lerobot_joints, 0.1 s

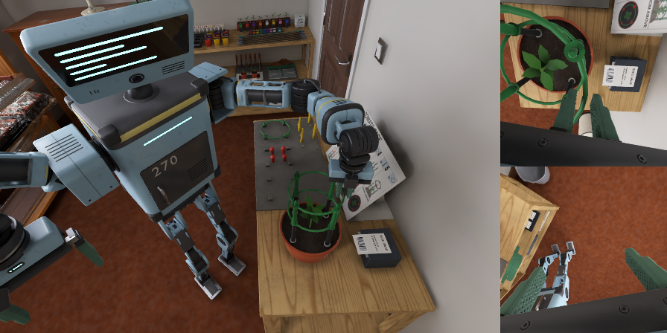R joints -6 135 29 94 134 -94 23, 374 -375 558, 3 0 -100, 0 -100 0, 110. L joints 98 35 -83 70 -92 98 -20, 556 266 329, 0 1 -100, 82 57 0, 22. Torso joints 521. Base. Camera 730 -242 973, -53 45 -72, 71 70 -9
{"right_j1.pos": -6.0, "right_j2.pos": 135.2, "right_j3.pos": 29.0, "right_j4.pos": 94.1, "right_j5.pos": 134.1, "right_j6.pos": -93.7, "right_j7.pos": 23.3, "right_grip.pos": 100, "left_j1.pos": 98.2, "left_j2.pos": 34.8, "left_j3.pos": -82.7, "left_j4.pos": 70.4, "left_j5.pos": -91.8, "left_j6.pos": 98.3, "left_j7.pos": -19.9, "left_grip.pos": 20, "t1.pos": 520.6, "forward.pos": 0.0, "left.pos": 0.0, "turn_left.pos": 0.0}

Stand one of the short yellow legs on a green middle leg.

{"right_j1.pos": -6.0, "right_j2.pos": 135.2, "right_j3.pos": 29.0, "right_j4.pos": 94.1, "right_j5.pos": 134.1, "right_j6.pos": -93.7, "right_j7.pos": 23.3, "right_grip.pos": 100, "left_j1.pos": 98.4, "left_j2.pos": 34.7, "left_j3.pos": -82.7, "left_j4.pos": 70.3, "left_j5.pos": -91.7, "left_j6.pos": 98.5, "left_j7.pos": -19.9, "left_grip.pos": 20, "t1.pos": 520.6, "forward.pos": 0.0, "left.pos": 0.0, "turn_left.pos": 0.0}
